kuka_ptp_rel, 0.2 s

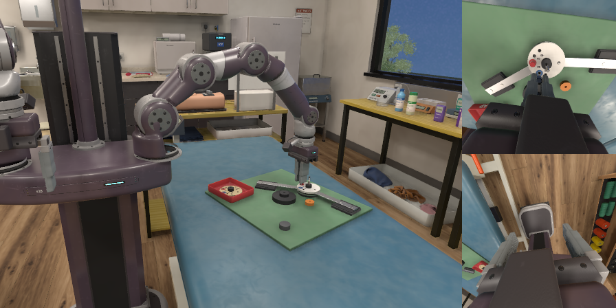R joints -22 -6 23 108 0 55 22, 341 -75 277, 0 0 -100, 0 -100 0, 94. L joints 95 45 21 71 0 42 8, 20 670 69, 0 0 -100, 97 23 1, 10. Torso joints 602. Base. Camera 943 119 518, -90 29 -33, 30 95 1

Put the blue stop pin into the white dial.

L: PTP_REL {A1 -0.07, A2 0.58, A3 0.16, A4 -0.28, A5 0.00, A6 -0.46, A7 0.06}
L: GRIP(7.8)
